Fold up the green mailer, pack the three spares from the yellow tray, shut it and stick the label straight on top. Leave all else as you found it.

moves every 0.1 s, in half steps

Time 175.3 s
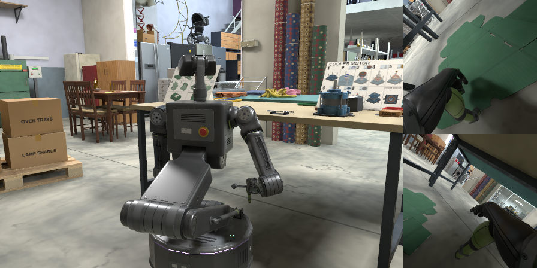C510 R567665677506584554510445583096t515488623i521606624m504606625r487607622l472605602e570611561 L468740710499600498469498405042t514496620i515420610m506456575r490460566l479461560e446625656

Lt502477497i501513502m500500497r500500497l500500497
Lt504468494i502518499l501500497
Lm500500497r500500497l501499497
Lt501507496i499489496m500500502r500500502l500500502
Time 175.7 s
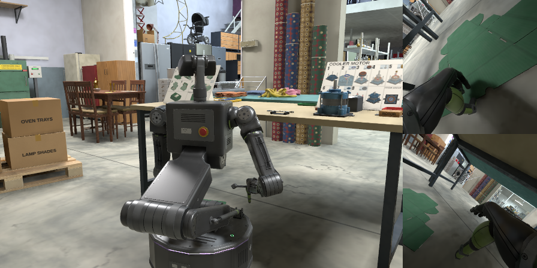C510 R567665677506584554510445583096t515488623i521606624m504606625r487607622l472605602e570611561 L468740710499600498469498405007t517469615i517437610m506456571r490460563l479461557e446625657

Lt499517490m500500502r500500502l500500502
Lt499515492m500500503
Lt500504495r500500501l500500501
hold
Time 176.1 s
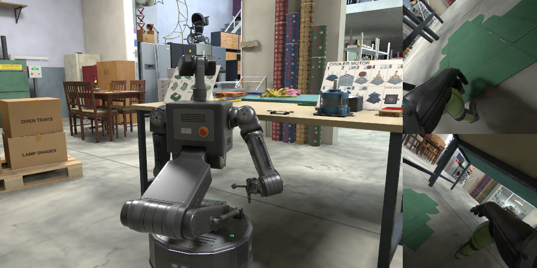C510 R567665677506584554510445583096t515488623i521606624m504606625r487607622l472605602e570611561 L468740710500600499469499405030t516484607i516422608m506456574r490460566l479461559e446625657

hold
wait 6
L502486500t499506509i499493511
L502472500t499507510
L494464500i500495507
